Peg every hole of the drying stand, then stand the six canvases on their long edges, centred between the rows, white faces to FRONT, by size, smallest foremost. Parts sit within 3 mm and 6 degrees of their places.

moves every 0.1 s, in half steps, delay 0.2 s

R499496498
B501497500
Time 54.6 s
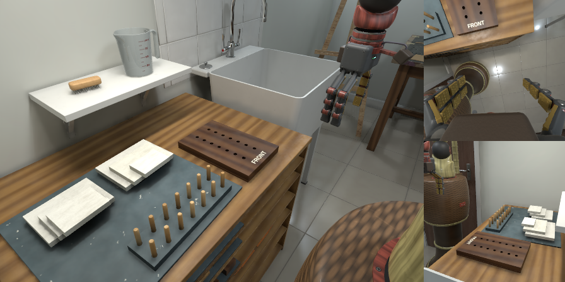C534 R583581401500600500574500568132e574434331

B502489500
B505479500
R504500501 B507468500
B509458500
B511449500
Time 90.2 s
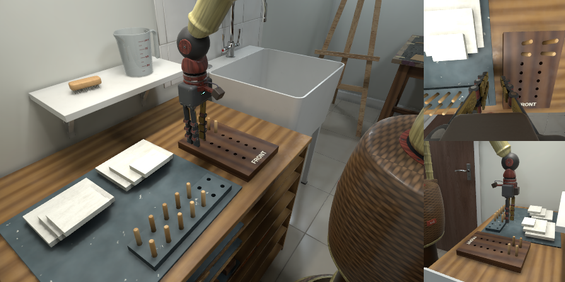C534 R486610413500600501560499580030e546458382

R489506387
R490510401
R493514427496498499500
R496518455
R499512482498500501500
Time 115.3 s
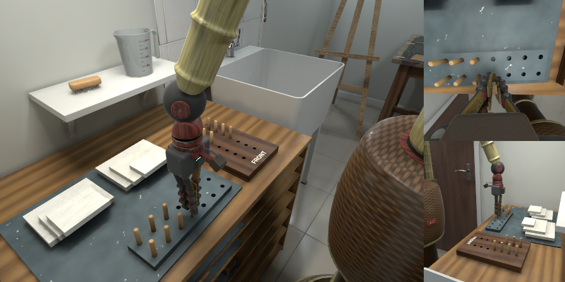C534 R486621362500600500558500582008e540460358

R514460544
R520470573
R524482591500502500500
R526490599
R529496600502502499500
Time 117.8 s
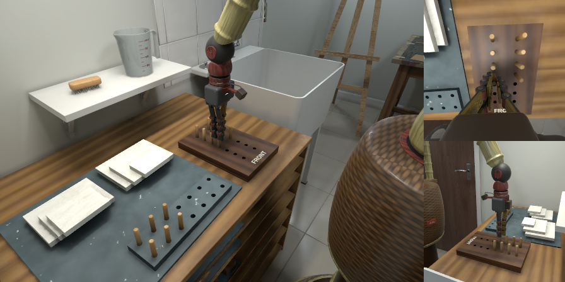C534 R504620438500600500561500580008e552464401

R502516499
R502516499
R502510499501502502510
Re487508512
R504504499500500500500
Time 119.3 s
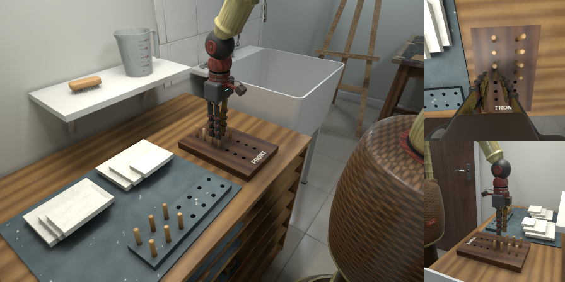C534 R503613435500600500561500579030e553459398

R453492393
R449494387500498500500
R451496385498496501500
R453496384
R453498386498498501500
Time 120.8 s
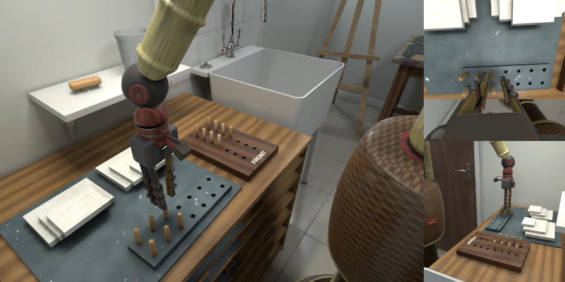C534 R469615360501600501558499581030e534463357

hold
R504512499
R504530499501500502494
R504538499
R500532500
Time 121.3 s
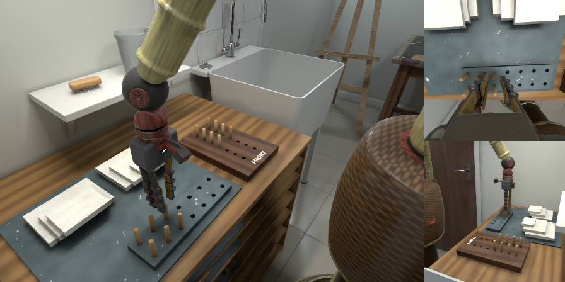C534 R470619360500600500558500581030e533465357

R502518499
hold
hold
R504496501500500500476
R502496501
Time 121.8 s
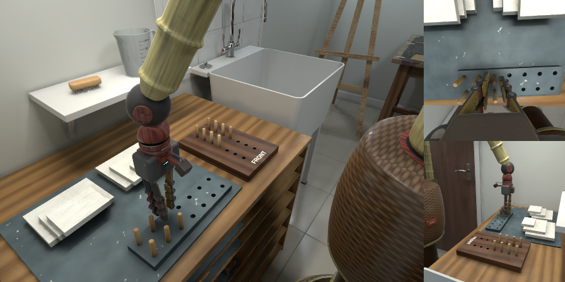C534 R470623360500600500558500581024e531468357

hold
hold
hold
hold
R502494499
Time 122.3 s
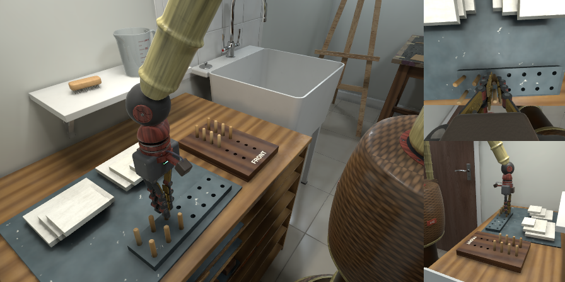C534 R470623360500600500558500581009e531468357

R502478499
R504458501
R508446508
R518446522
R532458551
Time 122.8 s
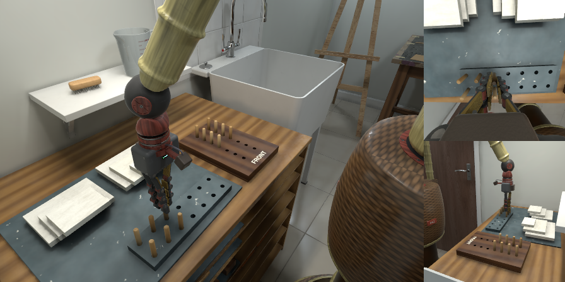C534 R470617361500600500558500581009e534463357

R547472576
R558486592
R561492596
R563496595
R562498593502502499500
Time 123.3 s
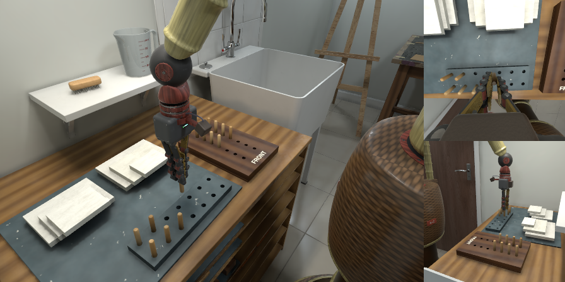C534 R482611381499600499558501581009e543456368

R562498593
R561498596502502499500
R561496598
R563498597501502498500
R563498595
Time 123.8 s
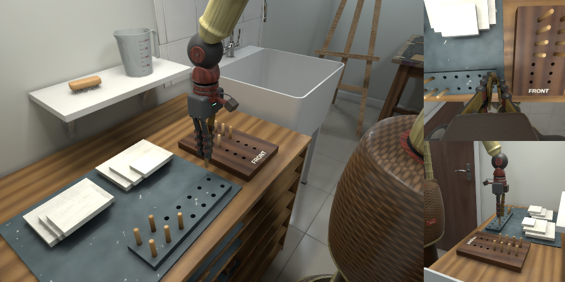C534 R497611407499600499559501580009e551454383

R561498596502502499500
R561498596502502499500
R561498596
R558504592
R551512582
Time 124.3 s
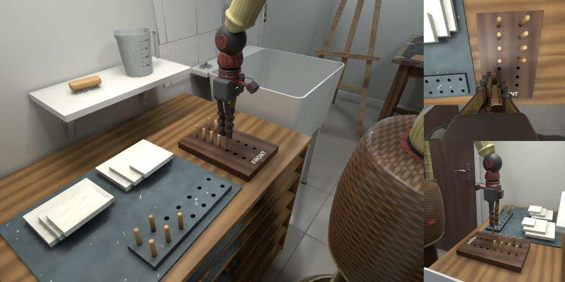C534 R513611433499600499561501580009e560454397

R538524556
R520530530
R509526510
R502516501
R502510499
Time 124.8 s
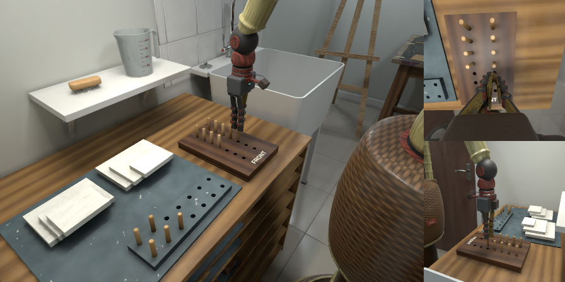C534 R521617446500600499561500579009e562460406

R502510499
R502506499
hold
hold
hold
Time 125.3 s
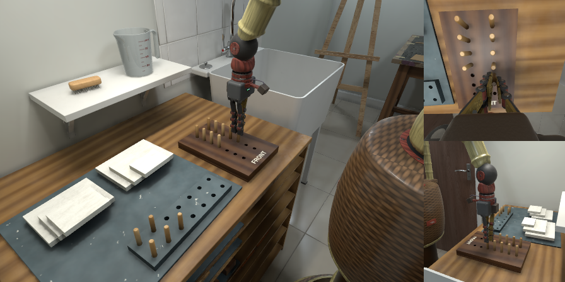C534 R521620446500600500561500580009e561461407

R502506499
R502516499
R502516499
R502510499500502500510
R502504499
R504500499
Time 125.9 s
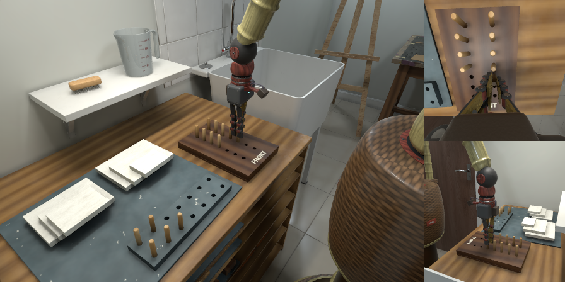C534 R521623446500600500561500579009e559464408

hold
hold
hold
R502492499501500502511
R502474499
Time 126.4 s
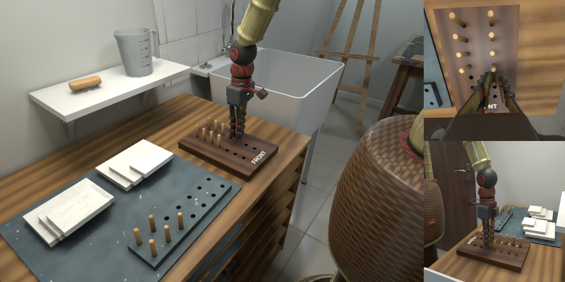C534 R521624446500600500561500579019e559464408

R501456498500500500500
R497442488
R490442472
R473460437
R458480406
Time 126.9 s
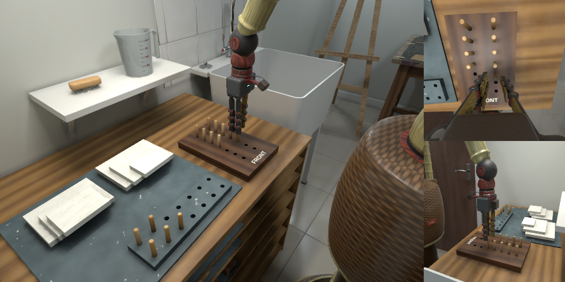C534 R520613443500600500561500579030e563456403

R451494387500498500500
R448496383
R450496381498498501500
R450496383498498501500
R450498383498498501500
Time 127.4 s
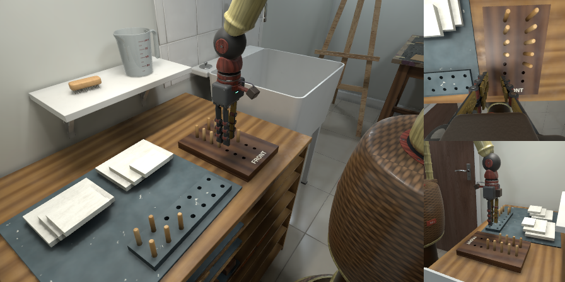C534 R507611414500600501560499580030e556453386

R448498381496496501500
R448498381
R448498381
R450498381499498502500
R450500383
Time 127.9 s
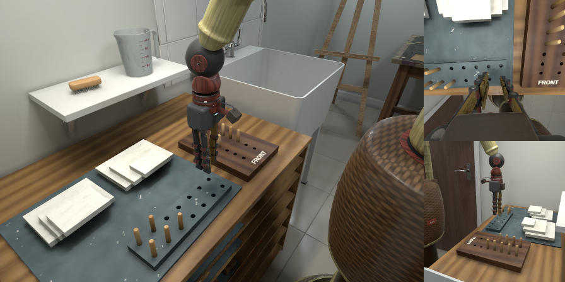C534 R493611383501600501559499581030e548453369

R452504391
R458510404
R469516430
R480518456
R492512479
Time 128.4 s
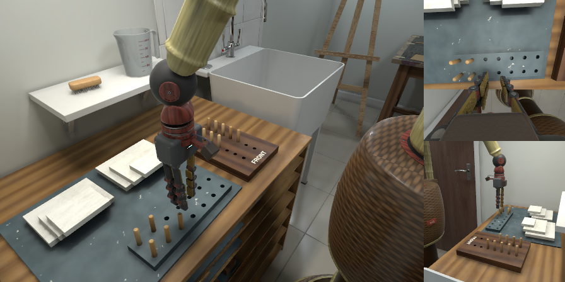C534 R481613356500600501558499581030e541457354

hold
hold
hold
hold
hold
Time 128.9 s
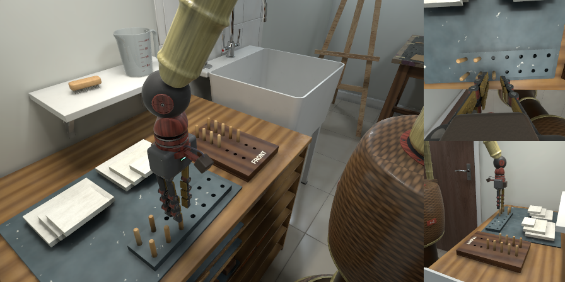C534 R480615353500600500558500581030e539459353

R500498500
hold
hold
Re484504502
hold
hold
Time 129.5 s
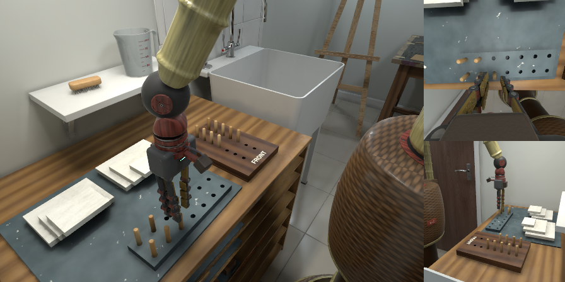C534 R480615353500600500558500581030e539459353

R502512499
R502526499500500500494
R504534501
R502530501
R502518499
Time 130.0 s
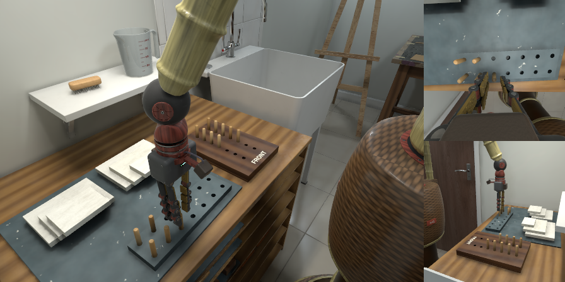C534 R479621353500600500558500581030e536463353

R504504499
hold
R504496501500500500476
R502496499
hold
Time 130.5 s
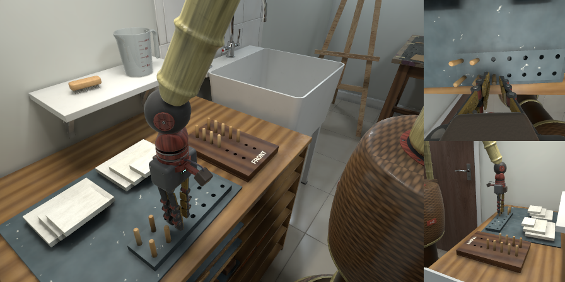C534 R480623353500600500558500581020e535464353

R502496499
hold
hold
R502492499
R502478499
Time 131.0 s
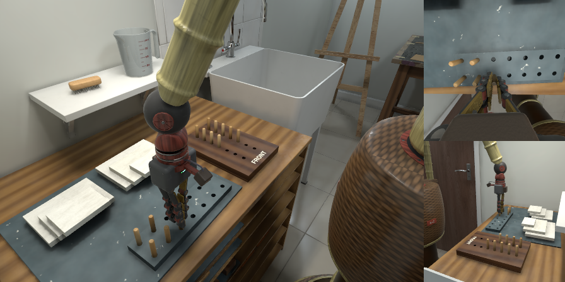C534 R480623353500600500558500581009e534464353

R502460501
R506448509
R512448524
R522460552
R534474580
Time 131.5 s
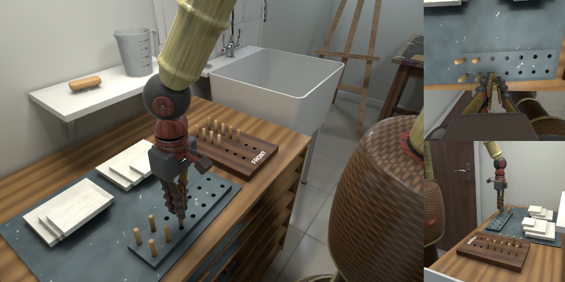C534 R480614355500600500558500582009e540458354

R540486597
R544492602
R542496603502502499500
R544498602
R546498602502502499500
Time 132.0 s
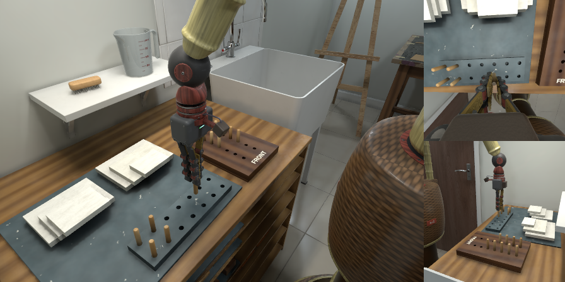C534 R490611380500600499559501581009e546454368

R544496602502502499500
R544496602502504499500
R544498602
R544498602
R541500601
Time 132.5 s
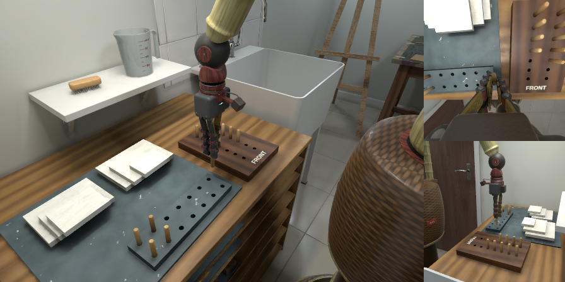C534 R501611408500600499560501580009e552453384

R540506597502502499500
R538514587
R526522559
R515528531
R504524509
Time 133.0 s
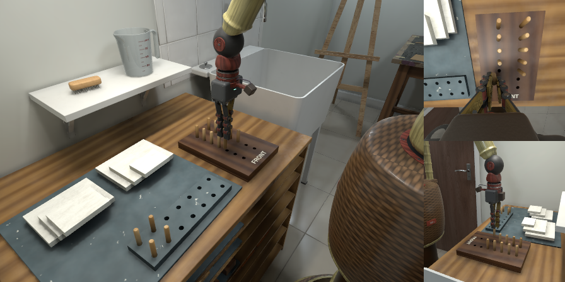C534 R510614431500600498561502579009e556457397

R502514501
R504512499
R504512501
hold
hold
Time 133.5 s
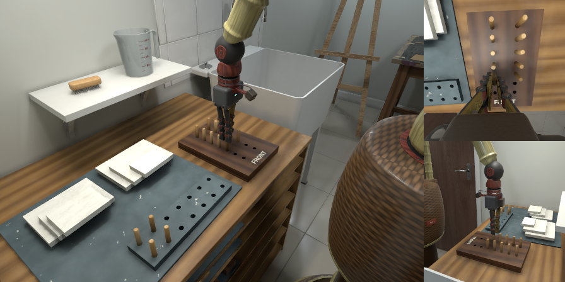C534 R510619433500600500561500579008e554461399

R500496500
hold
R502498499
R502506499
R502514499
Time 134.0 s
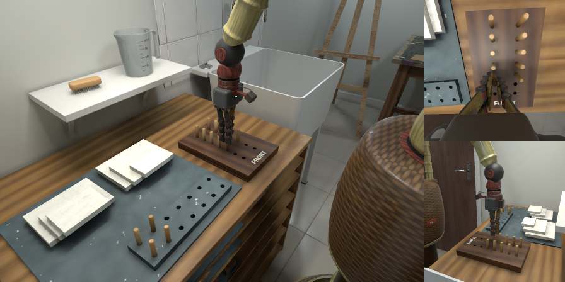C534 R510620433500600500561500579008e554461400

R502514499
R502510499500500500510
hold
R502502499
hold
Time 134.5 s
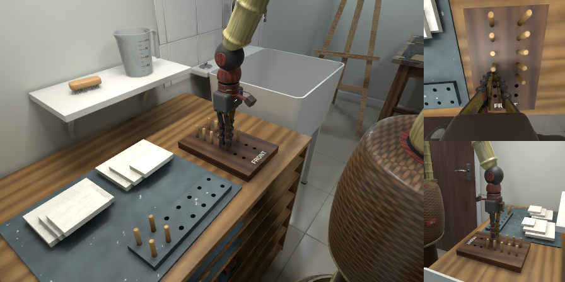C534 R510623433500600500561500579008e553463400

hold
hold
R504492499501500502511
R504476499
R502458499500500500500
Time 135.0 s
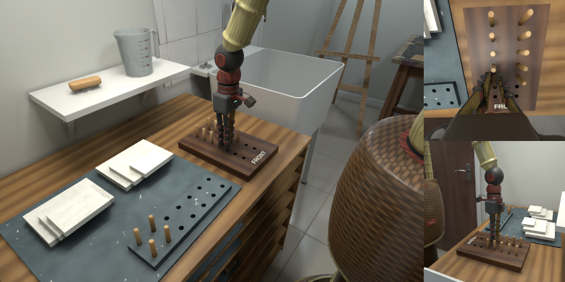C534 R510623433500600500561500579022e553464400

R496444493
R490442478
R472458449
R456478421
R445492403
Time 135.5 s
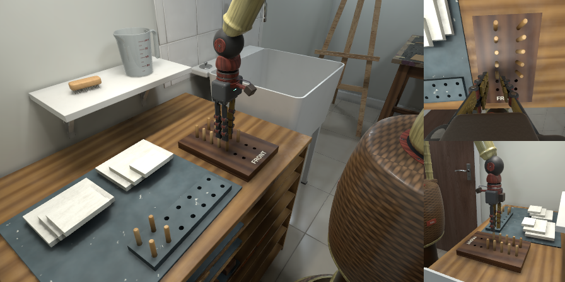C534 R507611427500600500561500579030e556455394

R439494396500498500500
R441496394
R441496396498498501500
R441496396498498501500
R439498396499496502500
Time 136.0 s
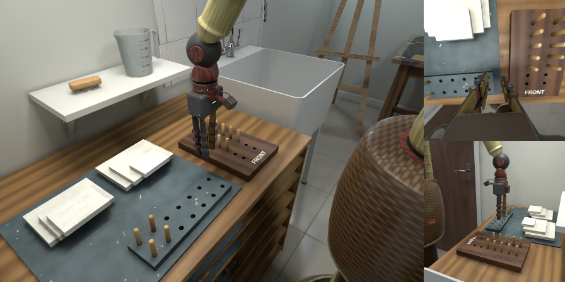C534 R491611400501600501560499580030e547455378

R439498394
R439498394
R439498394498498501500
R441502396
R443504403
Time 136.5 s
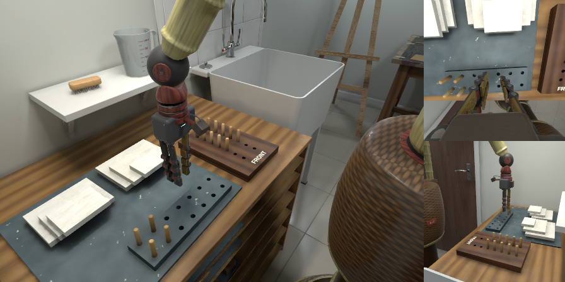C534 R475611371501600501558499581030e539459362

R451508416
R468514440
R480516462
R492508484
R499500496
